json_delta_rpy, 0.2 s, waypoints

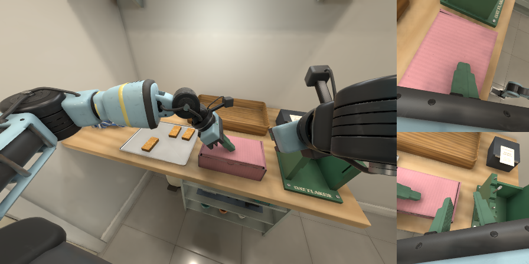R 526 -106 194, 75 3 -66, 33 -88 33, 36. L 549 11 88, 13 -66 -74, -98 -20 0, 0. Base. Head 17 39. Camera 225 24 403, 74 22 -63, 29 -96 0

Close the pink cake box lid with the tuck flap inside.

{"right": {"position": {"x": 76.9, "y": -52.8, "z": 20.9}, "rotation": {"roll": -12.2, "pitch": 3.9, "yaw": 11.9}}, "left": {"position": {"x": -0.7, "y": -0.2, "z": -3.7}, "rotation": {"roll": 0.0, "pitch": 0.0, "yaw": -0.7}}, "base": {"forward": -0.3, "left": 0.0, "turn_left": 0.0}}
